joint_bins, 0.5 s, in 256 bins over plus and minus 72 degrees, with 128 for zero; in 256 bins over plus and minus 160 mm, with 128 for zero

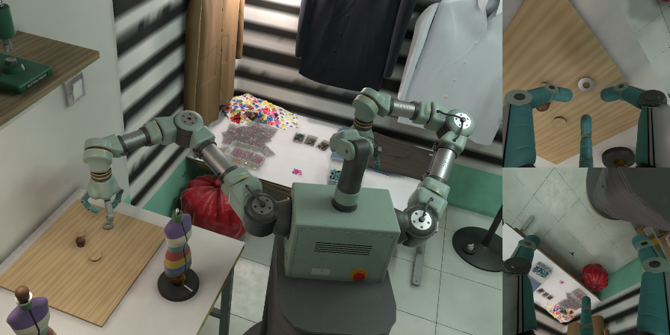R joints 116 29 -86 115 -101 117 138, 380 -95 170, 0 0 -100, 0 100 0, 142, tips 0 -82 147, 71 41 147, -71 41 147. L joints 107 36 81 93 -69 -107 55, 157 690 67, 0 0 -100, 87 -50 0, 46, tips 0 31 133, 26 -15 133, -27 -15 133. Torso joints 172. Base. Camera -988 294 1191, 79 -3 -62, 3 -100 8

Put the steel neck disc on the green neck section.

128 128 128 128 128 128 128 255 128 128 128 128 128 128 128 128 128 122 129 135 129 131 132 125 83 128 128 128 128 128 128 128 128 128 128 128 128 128
